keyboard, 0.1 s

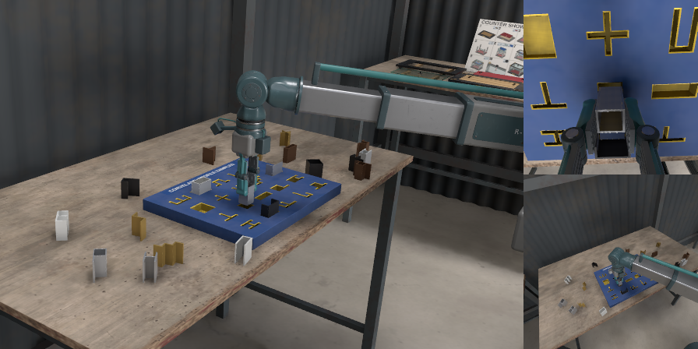R 0 539 1333, 0 100 0, 55 -1 84, 24. Base. Camera 1465, 2 36 93, 100 -6 0

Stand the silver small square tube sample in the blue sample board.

> f3 x24
